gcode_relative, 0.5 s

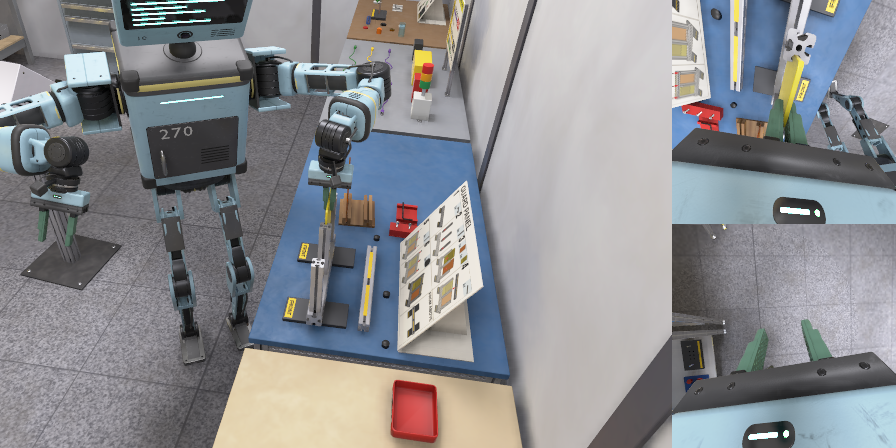R 407 -386 229, 33 -34 -88, -36 -91 21, 48. L 486 278 230, 0 1 -100, -48 -88 0, 5. Base. Camera 1479 -177 1043, -70 34 -63, 39 92 6

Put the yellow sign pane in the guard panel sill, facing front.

T2 G91 G1 X0.2 Y0.3 Z-34.5 A-0.2 B-0.1 C0.0 S1.0
